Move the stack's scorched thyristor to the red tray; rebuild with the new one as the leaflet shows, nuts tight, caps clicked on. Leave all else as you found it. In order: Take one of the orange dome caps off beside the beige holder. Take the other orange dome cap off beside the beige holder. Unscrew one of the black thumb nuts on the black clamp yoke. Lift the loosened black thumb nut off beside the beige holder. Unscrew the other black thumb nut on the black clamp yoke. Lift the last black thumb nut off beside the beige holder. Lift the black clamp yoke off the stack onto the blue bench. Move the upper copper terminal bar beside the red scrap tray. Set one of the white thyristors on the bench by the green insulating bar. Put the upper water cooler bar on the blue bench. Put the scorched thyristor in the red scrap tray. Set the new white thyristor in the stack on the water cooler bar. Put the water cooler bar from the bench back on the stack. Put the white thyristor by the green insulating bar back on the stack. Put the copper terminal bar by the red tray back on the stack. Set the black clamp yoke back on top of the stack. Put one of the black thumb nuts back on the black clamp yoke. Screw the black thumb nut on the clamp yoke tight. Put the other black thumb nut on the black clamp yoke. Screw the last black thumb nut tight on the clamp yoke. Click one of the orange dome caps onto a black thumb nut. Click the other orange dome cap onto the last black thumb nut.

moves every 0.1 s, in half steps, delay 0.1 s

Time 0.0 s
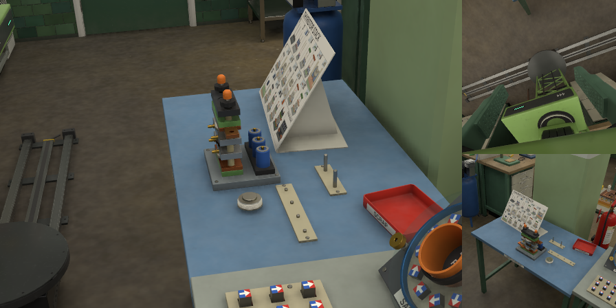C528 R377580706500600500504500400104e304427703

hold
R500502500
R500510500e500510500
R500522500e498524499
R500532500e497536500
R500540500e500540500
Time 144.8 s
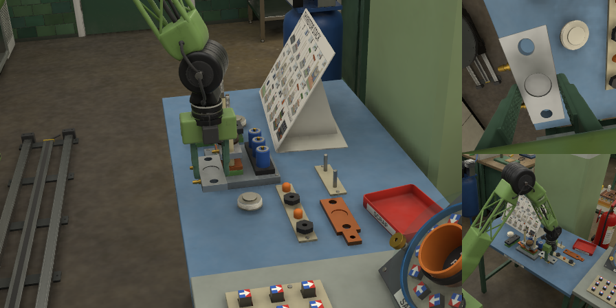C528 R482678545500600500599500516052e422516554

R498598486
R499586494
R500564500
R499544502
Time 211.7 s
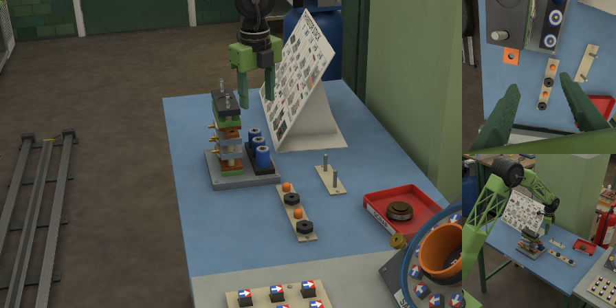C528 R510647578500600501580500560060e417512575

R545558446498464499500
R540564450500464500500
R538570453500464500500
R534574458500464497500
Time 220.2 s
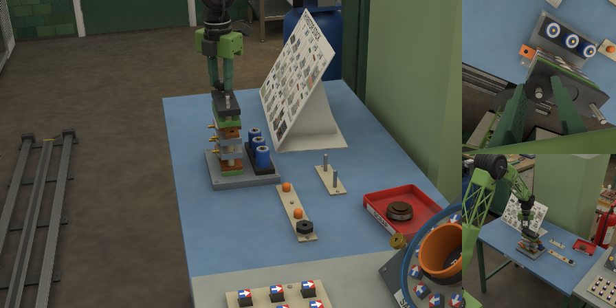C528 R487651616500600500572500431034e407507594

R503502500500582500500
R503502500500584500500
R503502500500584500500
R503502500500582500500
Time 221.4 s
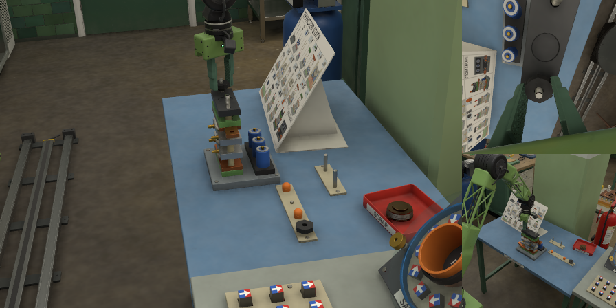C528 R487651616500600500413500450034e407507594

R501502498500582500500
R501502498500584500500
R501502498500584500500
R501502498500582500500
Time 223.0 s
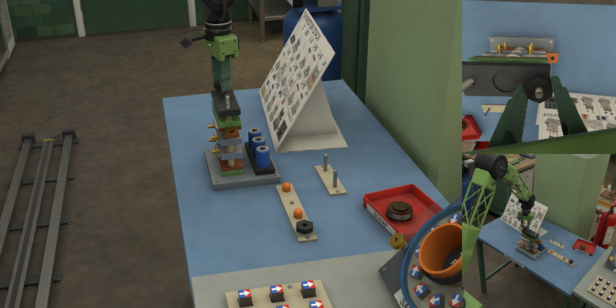C528 R488651616500600500456499590034e407507594

R501502498500454500500
R500502500500432500500
R500500500500420500500
R500500500500418500500
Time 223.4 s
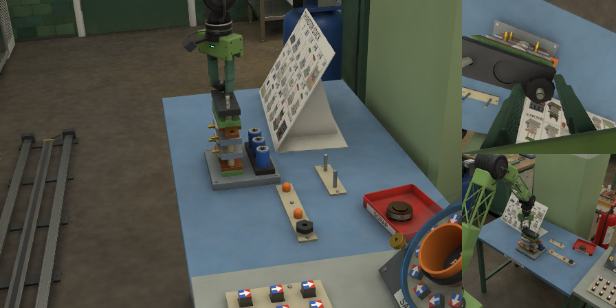C528 R488651615500600500425499567045e408507594

R500500500500418500500
R500500500500418500500
R500500500500420500500
R500500500500420500500
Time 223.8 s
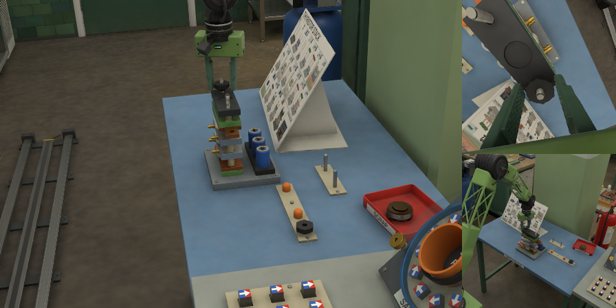C528 R488651615500600500401500510045e408508594

R500500500500418500500
R500500500500418500500
R500500500500418500500
R500500500500418500500
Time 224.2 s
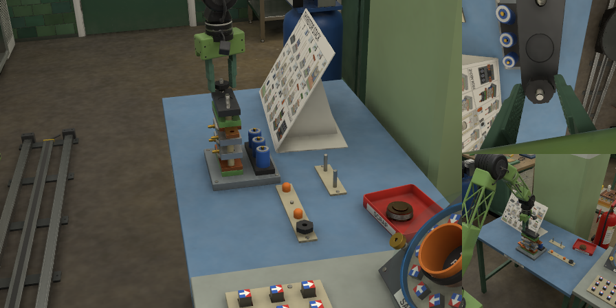C528 R488651615500600500413500451045e408507594

R500500500500420500500
R500498500500420500500
R500500500500418500500
R500500500500418500500
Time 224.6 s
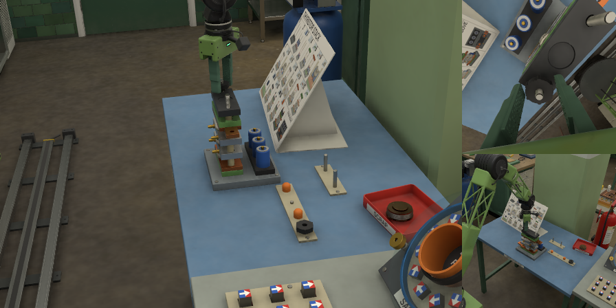C528 R488651615500600500464500407045e407507594

R500500500500418500500
R500500500500418500500
R500500500500420500500
R500500500500420500500
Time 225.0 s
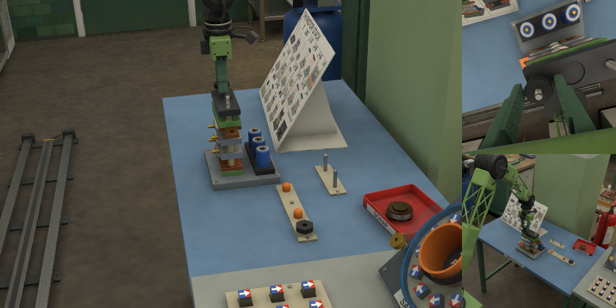C528 R488651615500600500518500402045e407507594

R500500500500418500500
R500500500500418500500
R500500500500418500500
R500500500500418500500
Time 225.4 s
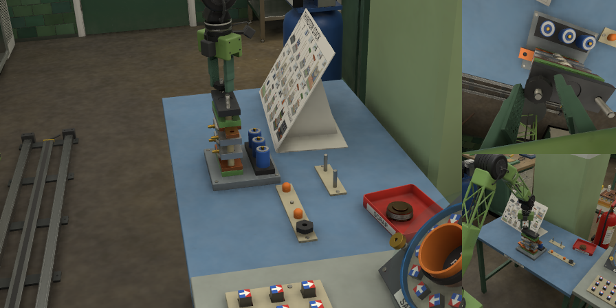C528 R488651615501600500571500430045e407507594

R500500500500418500500
R500500500500420500500
R500500500500420500500
R500500500500418500500
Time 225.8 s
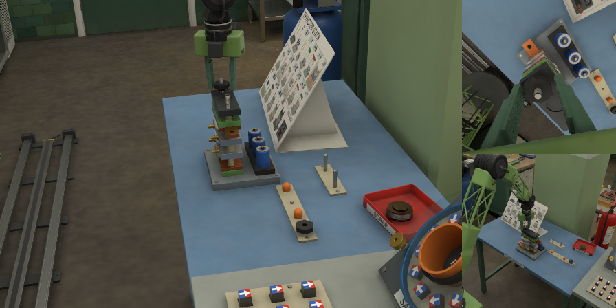C528 R488651615500600500599500484045e407507594

R500500500500418500500
R500500500500418500500
R500500500498418499500
R500500500498418499500
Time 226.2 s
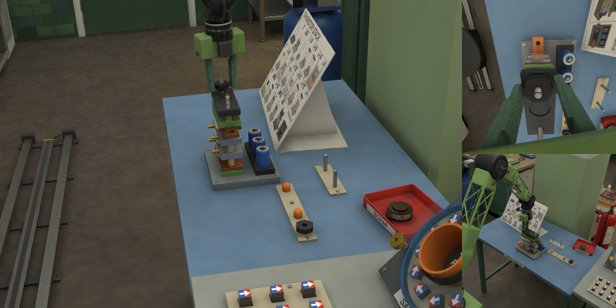C528 R488651615500600500590500545045e407507594

R499500502500420500500
R500500500500430500500
R500500500500460500500
hold
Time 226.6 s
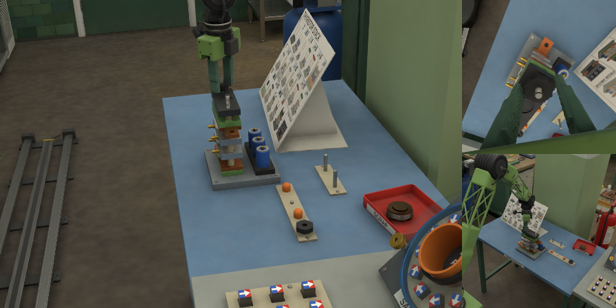C528 R488651615500600500553500584045e407507594

R500500500500498500500
hold
hold
R500500500500508500460
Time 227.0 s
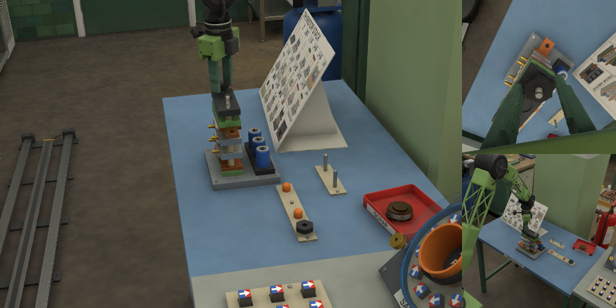C528 R488651616500600500552500586045e407507594

R500500500500520500460
R500500500500546500460
R500500500500570500500
R500500500500580500500
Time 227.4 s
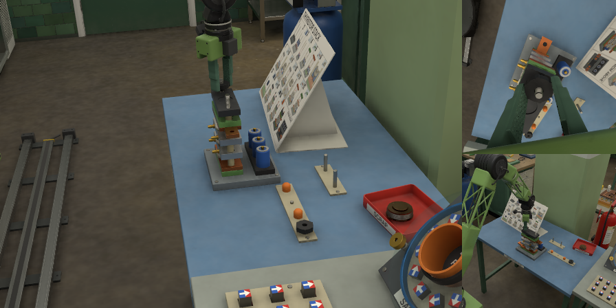C528 R488651615500600500576500565035e407507594

R500500500500582500500
R500500500500582500500
R502500501500580500500
R502500501500580500500
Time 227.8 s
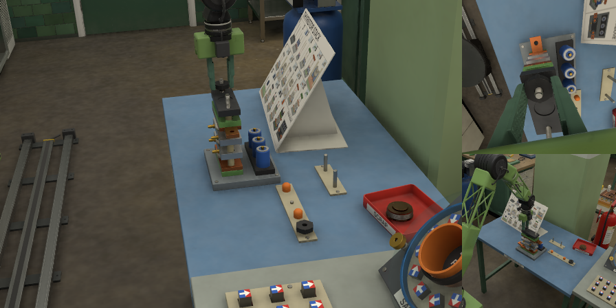C528 R488651615500600500599500516034e407507594

R502500501500582500500
R503500500500582500500
R503500500500582500500
R503500500500582500500
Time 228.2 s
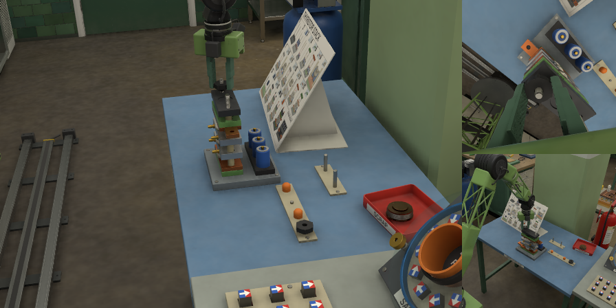C528 R487651615500600500586500449034e407507594

R503500500500582500500
R503500500500582500500
R503500500500582500500
R503500500500582500500
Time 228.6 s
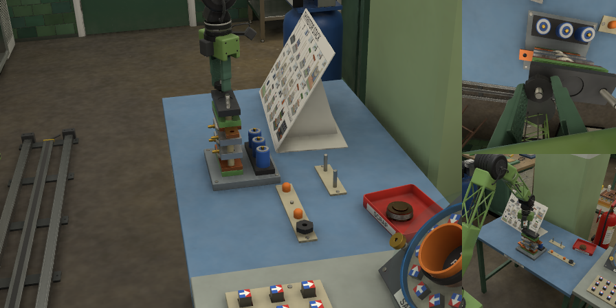C528 R487651615500600500548500412034e407507594

R503500500500582500500
R503500500500582500500
R503500500500582500500
R503500500500582500500
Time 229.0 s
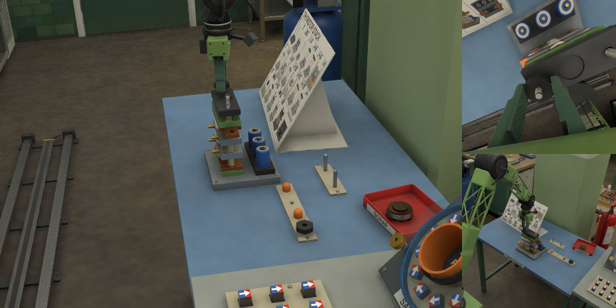C528 R487651616500600500488500401034e407507594

R503500500500582500500
R504500498500580500500
R504500498500580500500
R504500498498582499500
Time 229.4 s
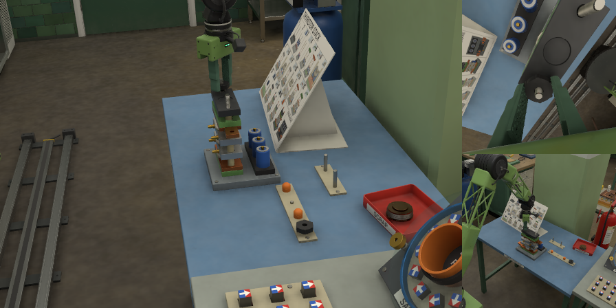C528 R487651616500600500433500426034e408507594

R501500498498582499500
R501500498500582500500
R502500497500582500500
R502500497500582500500
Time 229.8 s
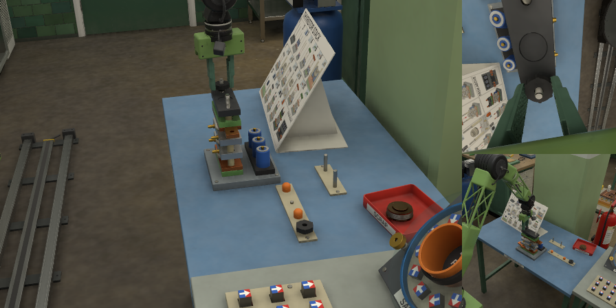C528 R487651616500600500402500479034e407507594

R502500497500582500500
R501500498499582502500
R501500498499582502500
R501500498500582500500
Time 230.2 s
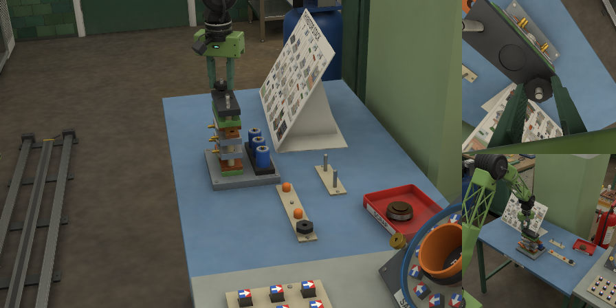C528 R488651616500600500408500539034e408507594

R501500498500582500500
R501500498499582502500
R501500498500570500500
R501500498500540500500
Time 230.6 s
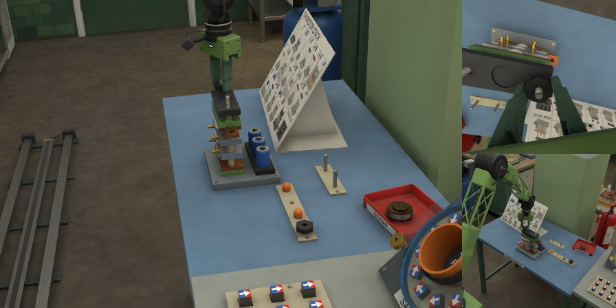C528 R488651616500600500452500588034e407507594

hold
hold
R501500498500492500510
R501500498500480500500
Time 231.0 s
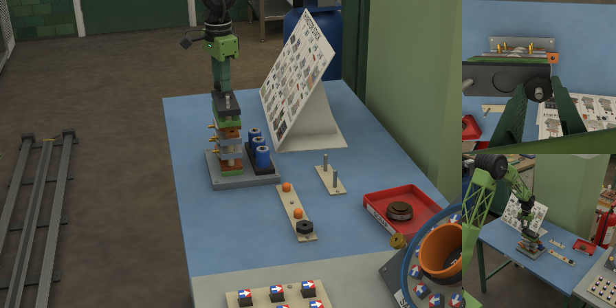C528 R488651616500600500455500589037e408507594

R500500500500454500500
R500500500500430500500
R500500500500420500500
R500500500500418500500
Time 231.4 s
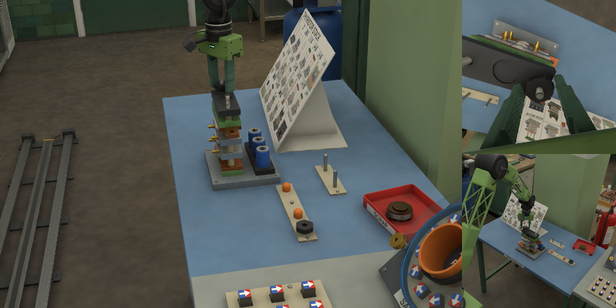C528 R488651615500600500420500560045e408507594

R500500500500418500500
R498500499500418500500
R500500500500418500500
R500500500500420500500
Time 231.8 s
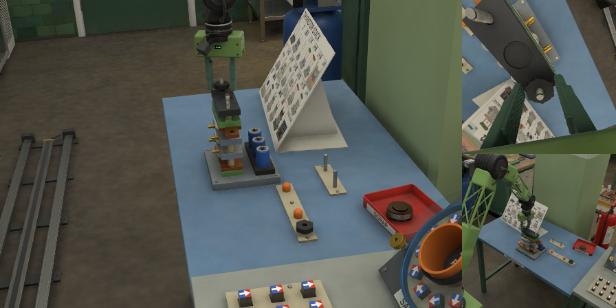C528 R488651615500600500401500510045e408507594

R500500500500420500500
R500500500500418500500
R500500500500418500500
R500500500500418500500
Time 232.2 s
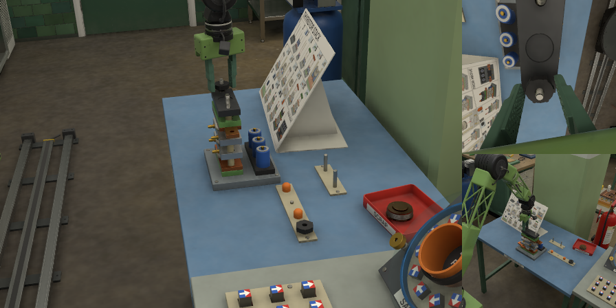C528 R488651615500600500417500444045e408507594

R500500500500418500500
R500500500500418500500
R500500500500420500500
R500500500500420500500
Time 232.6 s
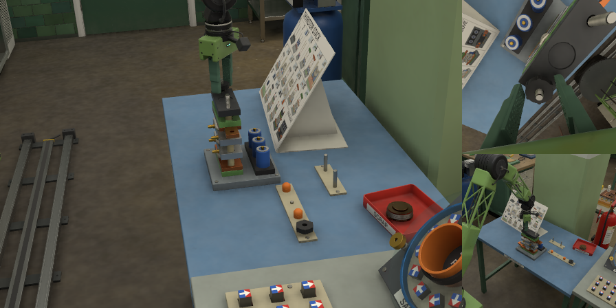C528 R488651615500600500464500407045e408507594

R500500500500418500500
R500500500500418500500
R500500500500418500500
R500500500500418500500
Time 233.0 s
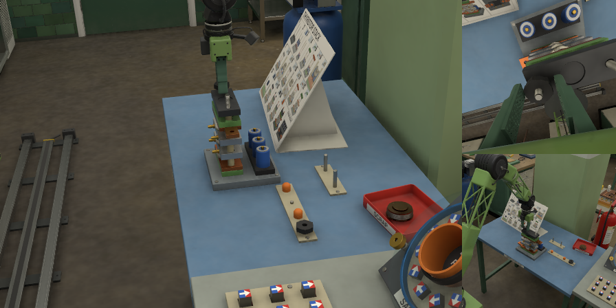C528 R488651615500600500518500402045e407507594

R500500500500420500500
R500500500500420500500
R500500500500418500500
R500500500500418500500
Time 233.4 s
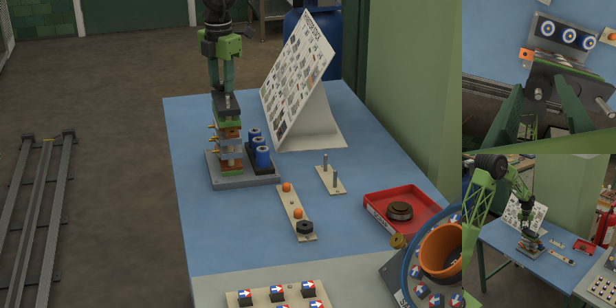C528 R488651615500600500571500430045e407507594

R500500500500418500500
R500500500500418500500
R500500500500418500500
R500500500500420500500
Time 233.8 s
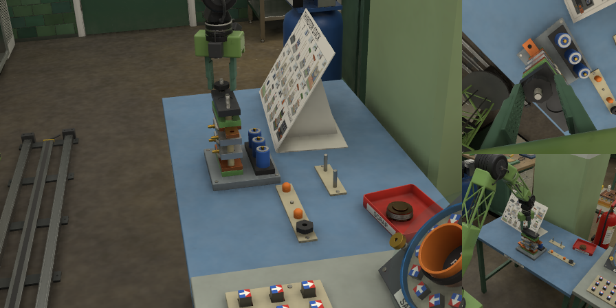C528 R488651615500600500599500485045e408507594

R500500500500420500500
R500500500500418500500
R500500500500418500500
R500500500500418500500
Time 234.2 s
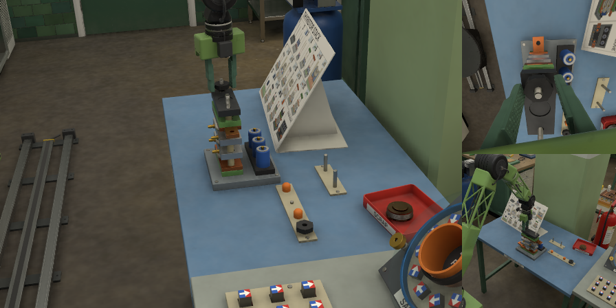C528 R488651615500600500590500545045e408507594

R500500500500418500500
R500500500501430498500
R500500500501460498500
hold
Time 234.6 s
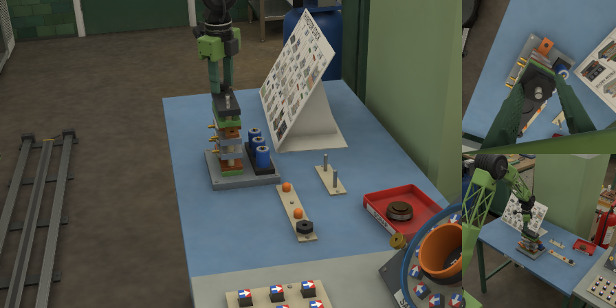C528 R488651615500600501554499584045e407507594

hold
R500500500499508502460
R500500500499520502460
R502502501500546500460
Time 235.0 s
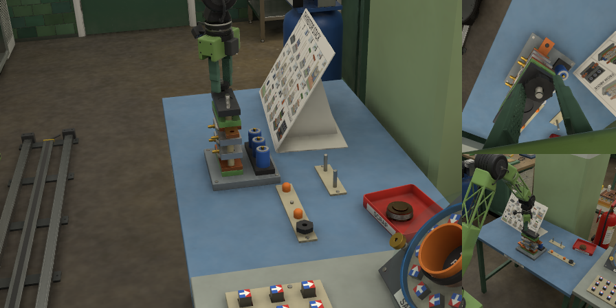C528 R488651615500600500557500582035e408507594

R500502500501570498500
R500502500500580500500
R500500500500582500500
R502500501501582498500
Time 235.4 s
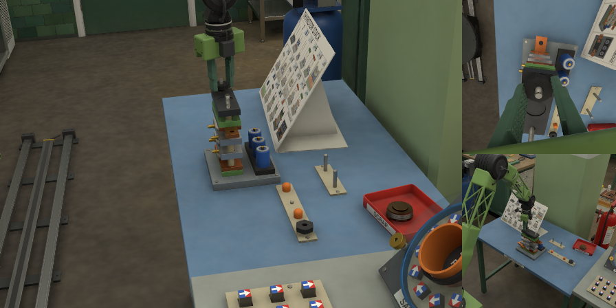C528 R488651615500600500592500538034e407507594

R502500501500582500500
R502500501500582500500
R502500501498580499500
R502500501498580499500
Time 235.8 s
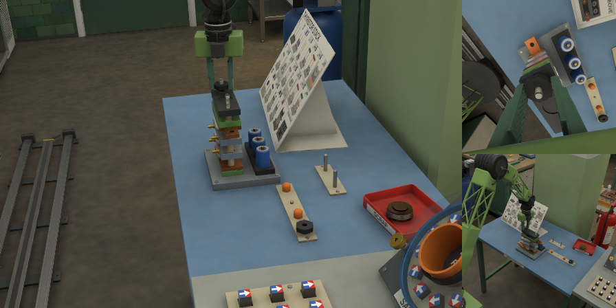C528 R487651615500600500599500485034e407507594

R502500501501582498500
R503500500501582498500
R503500500500582500500
R504500501500582500500
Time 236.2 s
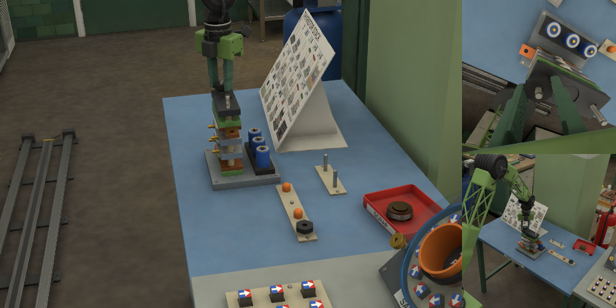C528 R487651615500600500572500431034e407507594

R504500501498582499500
R504502501498582499500
R504502501498582499500
R503502500498582499500
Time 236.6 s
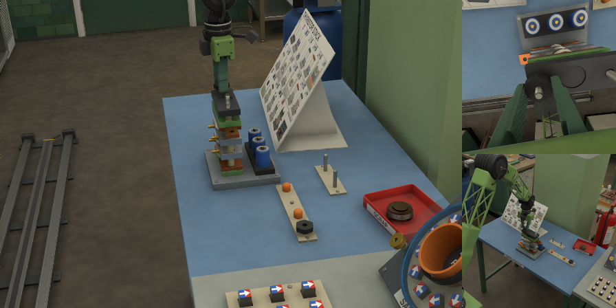C528 R487651616499600500519500402034e408507594

R504502498498582499500
R504502498498582499500
R504502498498582499500
R504502498498582499500
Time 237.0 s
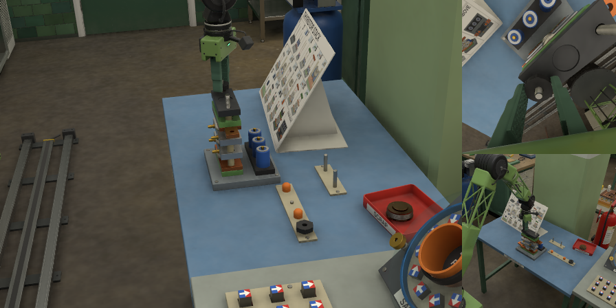C528 R487651616499600500458500409034e408507594

R504502498498582499500
R504502498498580499500
R502502497498580499500
R502502497497582500500
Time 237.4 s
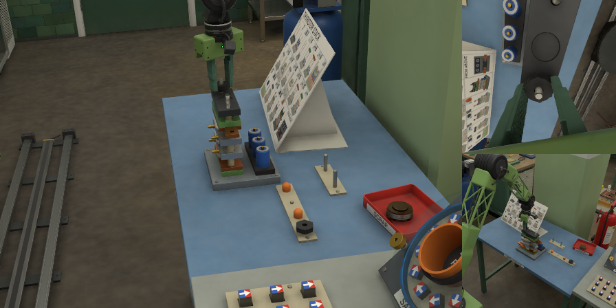C528 R487651616500600500414500450034e408507594

R502502497499582502500
R502502497499582502500
R502502497499582502500
R502502497499582502500
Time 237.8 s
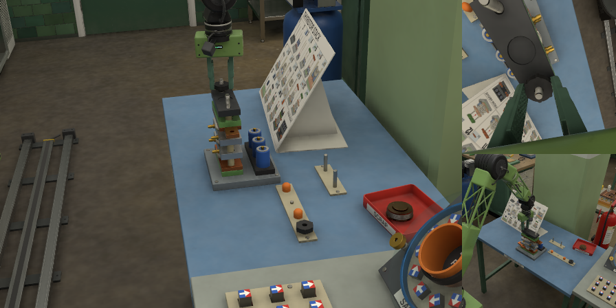C528 R488651616500600501401500517034e408507594

R501502496499582502500
R500502497499582502500
R500502497499582502500
R500502497499582502500
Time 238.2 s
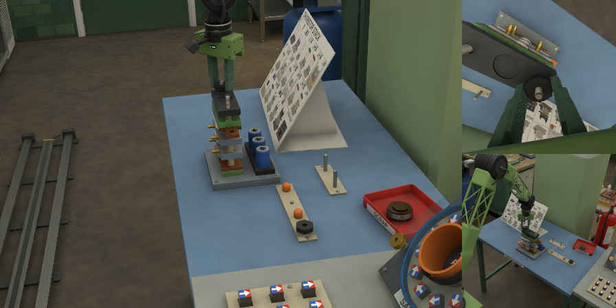C528 R488651616500600500424500566034e408507594

R500502497499570502500
R500500497499540502500
hold
hold
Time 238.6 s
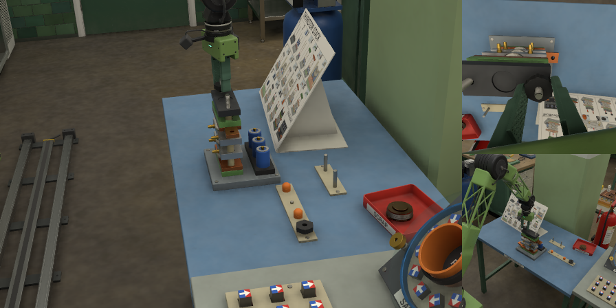C528 R488651616500600500457500590034e408507594

R500500497500492500510
R500500497500480500500
R500500497499454502500
R500500500499430502500
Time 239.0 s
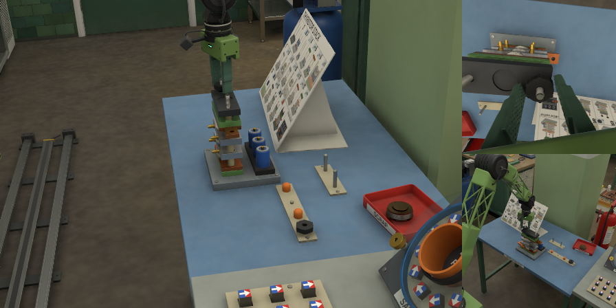C528 R488651615500600500442500582045e408507594

R499502502500420500500
R500500500502418501500
R500500500502418501500
R500500500500418500500
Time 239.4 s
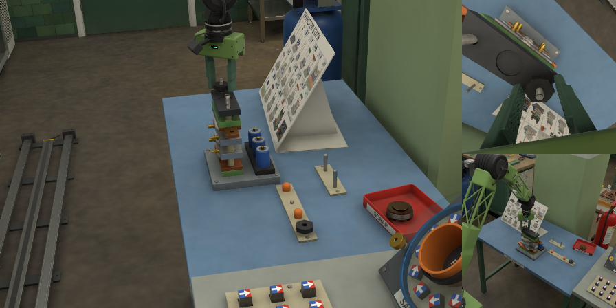C528 R488652615499600500406499533045e408508594

R500500500500418500500
R500500500500418500500
R500500500500418500500
R500500500500420500500
